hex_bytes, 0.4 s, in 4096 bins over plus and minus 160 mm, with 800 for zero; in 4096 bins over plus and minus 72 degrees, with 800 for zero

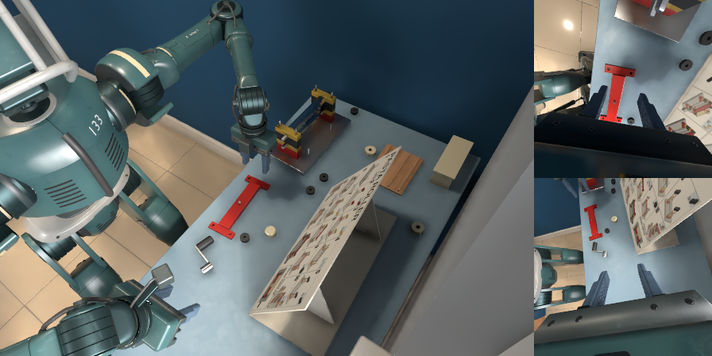R -197 672 251, 28 82 50, 83 5 -55, 50. L -88 845 685, -4 100 -9, 83 -1 -55, 54. Base. Camera 950, -5 80 60, 100 7 0

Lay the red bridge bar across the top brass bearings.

8008008008008008008AD52C7ABA1280D7267CA82E800800800
